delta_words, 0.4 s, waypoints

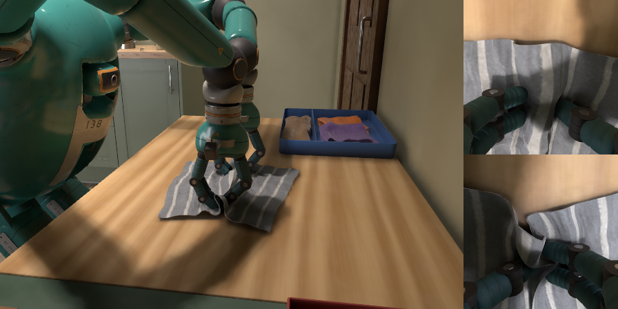R -23 304 636, -5 100 1, -99 -5 17, 4, tips 0 -10 142, 12 11 144, -12 11 144. L 8 301 791, -3 100 1, 99 3 -17, 24, tips 0 21 144, 12 -19 146, -12 -20 146. Base. Camera 318, 0 32 95, 100 1 0

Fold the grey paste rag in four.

R left 4 down 1 tipaway 0 open 10t500495503i500504503m500504503 L left 6 down 3 away 1 tipleft 1 close 24t500471488i500525491m500525492 B500500500
